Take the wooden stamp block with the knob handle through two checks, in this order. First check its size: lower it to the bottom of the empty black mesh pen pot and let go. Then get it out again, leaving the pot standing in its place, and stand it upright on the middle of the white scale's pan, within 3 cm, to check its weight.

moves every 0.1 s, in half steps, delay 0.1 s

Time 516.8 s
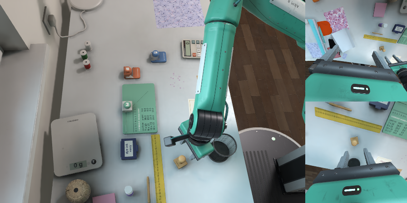C564 R536707306492600496452500588048e557615392 L514663235500600500494500600110e590621182

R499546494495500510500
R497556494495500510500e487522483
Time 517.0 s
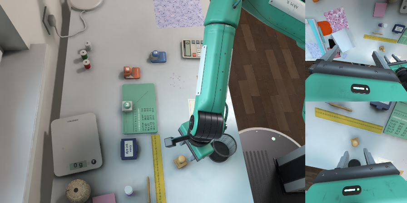C564 R535711306489599494452500588048e556617391 L514663235500600500494500600110e590622182

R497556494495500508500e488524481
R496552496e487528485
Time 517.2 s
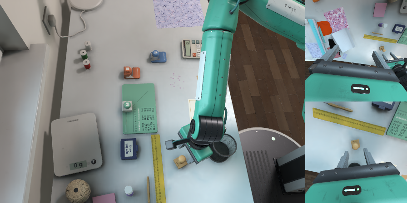C564 R535719304486599492452500588048e555619389 L514663235500600500494500600110e590621182

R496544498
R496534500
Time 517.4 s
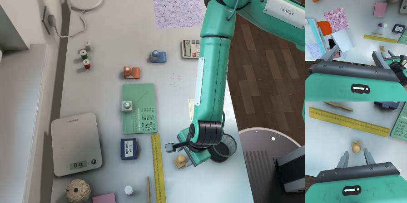C564 R534723304485599492452500588048e554622387 L514663235500600500494500600110e590622182

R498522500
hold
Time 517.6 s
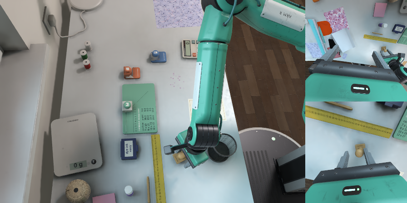C564 R534727304485599492452500588048e553624386 L514663235500600500494500600110e590622182

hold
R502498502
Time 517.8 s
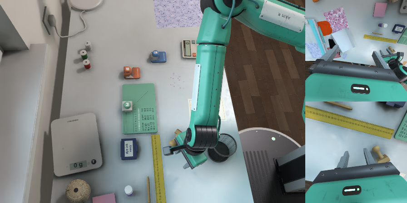C564 R533728304485599492452500588048e553624386 L514663235500600500494500600110e590622182

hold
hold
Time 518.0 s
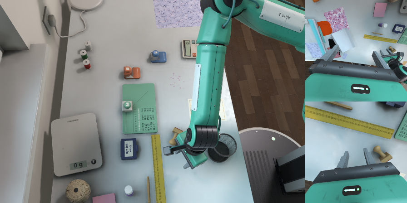C564 R533728304485599492452500588048e553624386 L514663235500600500494500600110e590622182

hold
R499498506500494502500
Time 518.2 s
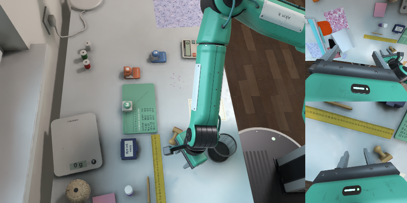C564 R533728304485599492452500588048e553624386 L514663235500600500494500600110e590622182

R497498514500486502500
R494496522498480500500
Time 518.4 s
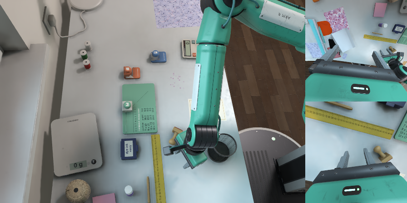C564 R533728304485598492449499586048e553624388 L514663235500600500494500600110e590622182

R494496528498474500500
R491496529500470500500
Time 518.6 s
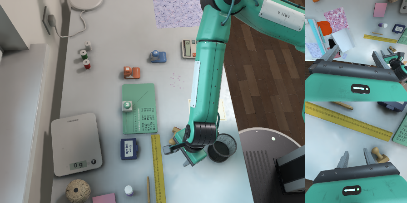C564 R532727307486598490442500581048e554625392 L514663235500600500494500600110e590622182

R491496529500470500500
R491496529500470500500
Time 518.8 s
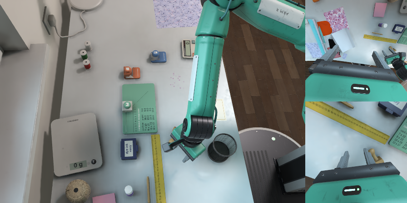C564 R531727310487598488432500574048e554626397 L514663235500600500494500600110e590622182

R491496529500470500500
R491496529500470500500e506508529
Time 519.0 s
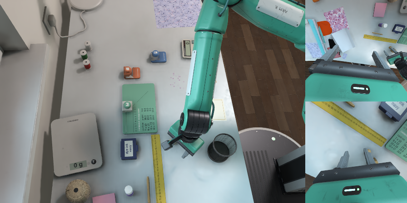C564 R530727314489598486422500563048e555627401 L514663235500600500494500600110e590622182

R491496529500470500500
R492496527500472500500
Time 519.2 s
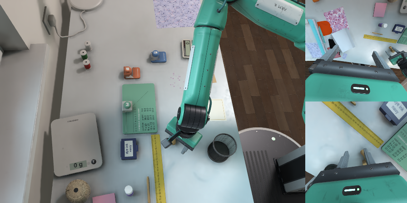C564 R529726316490598485417500556048e556628404 L514663235500600500494500600110e590622182

R492502527500474500500
R496520520500480500500
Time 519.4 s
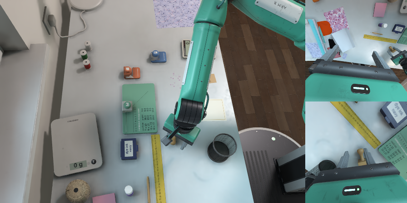C564 R528726319492598484411500546048e556629407 L514663235500600500494500600110e590622182

R499538512500488500500
R500542504
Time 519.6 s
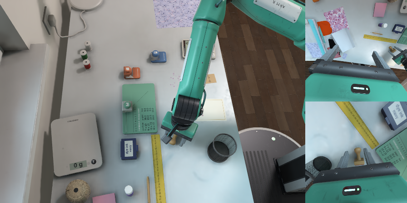C564 R527730321493598484408500540048e556632408 L514663235500600500494500600110e590622182

R502536502
R502522502
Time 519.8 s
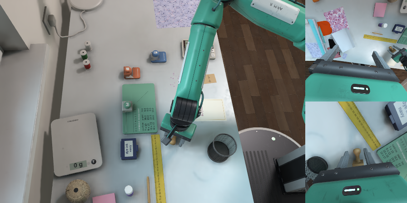C564 R527734321493598484408500539048e555635408 L514663235500600500494500600110e590622182

hold
R502500500
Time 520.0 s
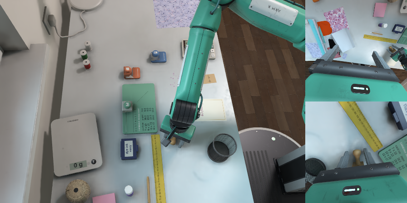C564 R527737322493598484408500539048e555636407 L514663235500600500494500600110e590622182

hold
hold
hold
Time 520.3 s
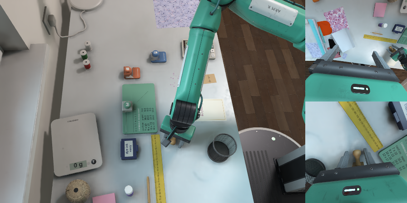C564 R527737322493598484408500539048e555636407 L514663235500600500494500600110e590622182

R502498500500500500497
R502498500500500500496
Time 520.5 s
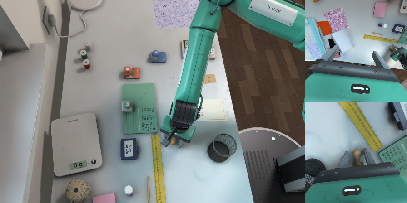C564 R527737321493598484408500539045e555636407 L514663235500600500494500600110e590622182

hold
R500498502500500500497
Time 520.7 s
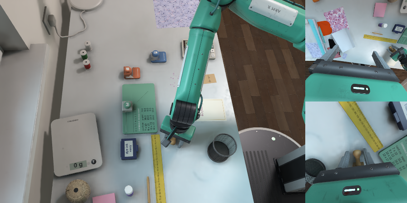C564 R527737321493598484408500539044e555636407 L514663235500600500494500600110e590622182

hold
R502498502500500500497
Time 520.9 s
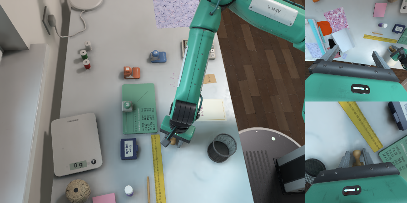C564 R527737322493598484408500539038e555636407 L514663235500600500494500600110e590622182

Re499496494
R502498500500500502497
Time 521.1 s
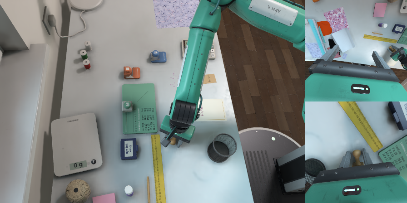C564 R527737322494599484408500539038e555635407 L514663235500600500494500600110e590621182

hold
R502498502500500500497
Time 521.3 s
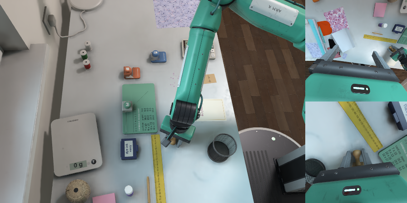C564 R527737321493598484408500539035e555634407 L514663235500600500494500600110e590621182

R502498502
R502498500500500500497
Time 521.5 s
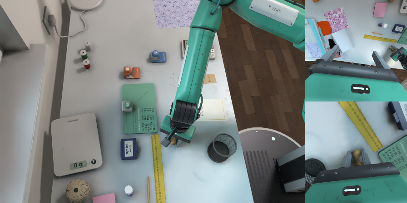C564 R527736322493598484408500539032e555634407 L514663235500600500494500600110e590621182

hold
R502500500500500500497
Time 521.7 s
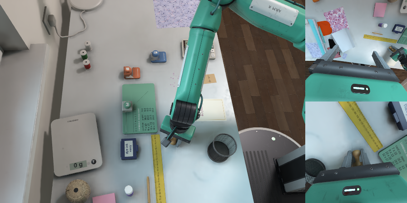C564 R527736321493598484408500539026e555634406 L514663235500600500494500600110e590621182

R502500502
hold
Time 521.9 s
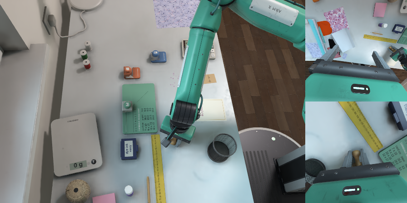C564 R527736321493598484408500539026e555635406 L514663235500600500494500600110e590621182

R502492502
R504478504
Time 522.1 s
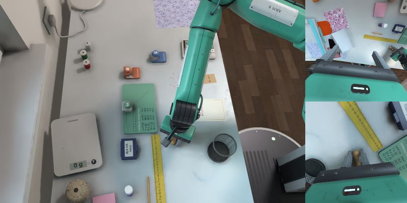C564 R527736322493599484408500539026e555634407 L514663235500600500494500600110e590621182

R505466508
R509464515
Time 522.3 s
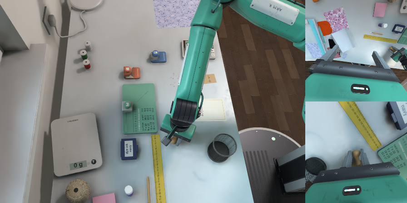C564 R527733322493598484408500539026e556632408 L514663235500600500494500600110e590621182

R512466523
R513472529e515508539
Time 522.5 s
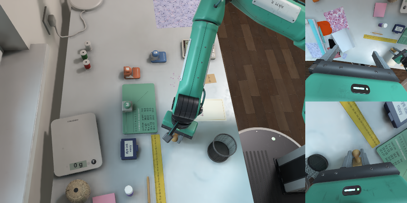C564 R528729325493598484408500539026e558630411 L514663235500600500494500600110e590621182

R515480533e516520548
R517490538e516512542
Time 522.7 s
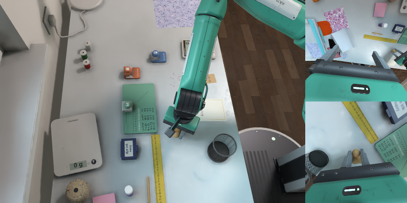C564 R530726329493598484408500539026e560632417 L514663235500600500494500600110e590622182

R519498538e517502536
R517502534
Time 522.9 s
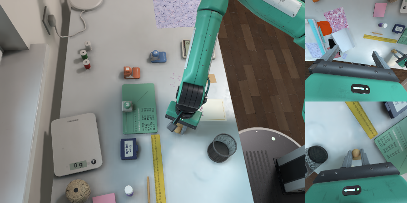C564 R532726332493598484408500539026e562632421 L514663235500600500494500600110e590621182

R515504529
R514504527
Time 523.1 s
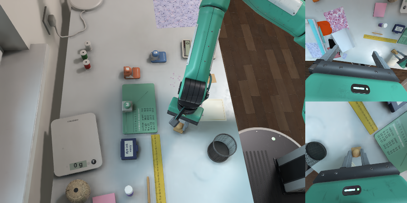C564 R533727336493598484408500539026e563632424 L514663235500600500494500600110e590622182

R510502521
R505500510
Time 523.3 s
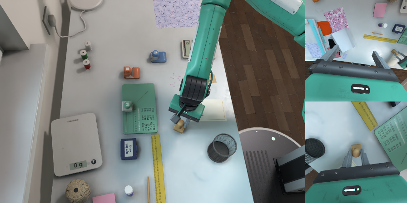C564 R534727338493598484408500539026e565633427 L514663235500600500494500600110e590622182

hold
hold
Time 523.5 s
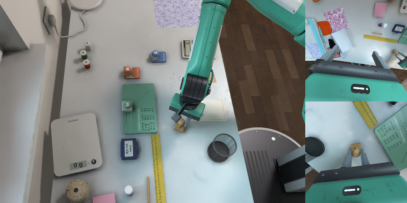C564 R535727339493598484408500539026e565633427 L514663235500600500494500600110e590622182

R502500500500500500512
hold
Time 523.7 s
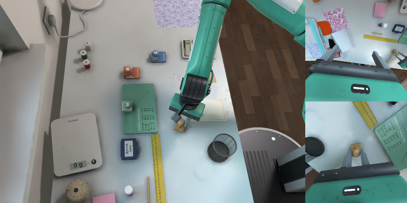C564 R534727338493598484408500539027e565633427 L514663235500600500494500600110e590622182

hold
hold
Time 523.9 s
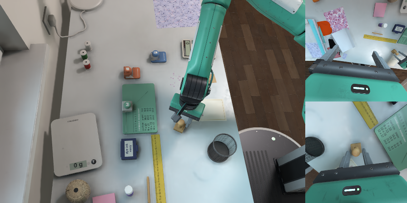C564 R535727339493598484408500539038e565633427 L514663235500600500494500600110e590622182

hold
R500500498
R500502496
R500502496
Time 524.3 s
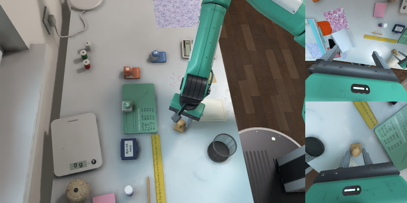C564 R534728338493598484408500539038e564633426 L514663235500600500494500600110e590622182

R500500498
hold
